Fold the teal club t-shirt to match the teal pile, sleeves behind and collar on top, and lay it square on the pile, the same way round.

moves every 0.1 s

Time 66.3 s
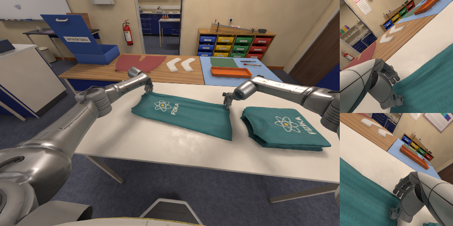C546 R605638403500600500528500596039t514523634i525579635m506578635r489579631e630555303 L461638445500600499472499404040t514477634i525422635m507421635r488421631e428574337 E506546

Rt501509499i499497500m500499500r500496500
Rt501513497i499494499m500497499r500496500
Rt501510498r500497500
Rt499492502i500502501m500501501r500503500
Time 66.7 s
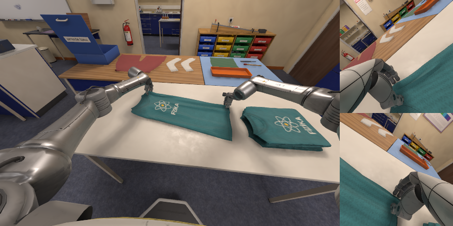C546 R605638403500600500528500596024t516535632i524574634m506576634r489574631e630555303 L461638445500600499472499404039t514477634i525422635m507422635r488421631e428574337 E506546

Rt498489502r500504500
Rm500502501
hold
hold
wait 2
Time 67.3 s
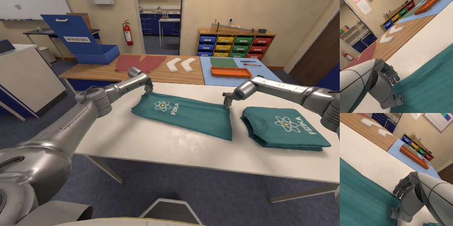C546 R605638403500600500528500596038t514524634i524578636m507578636r489578631e630555303 L461638445500600499472499404039t514477634i525422635m507422635r488421631e428574337 E506546

R499495499t499497500i500504500m500503500r500503500 L500495497t499504500i500496500m500496500r500496500
R499490499499500500500t499493500i500507500m500507500r500507500 L499491497t499507500i500493500m500492500r500492500
R499485499t498490500i500510500m500510500r500510500 L499485497t498510500i500490500m500489500r500490500
R499481499t498489500i500510500m500511500r500511500 L499481497t498511500i500489501m500489501r500489500e499489503
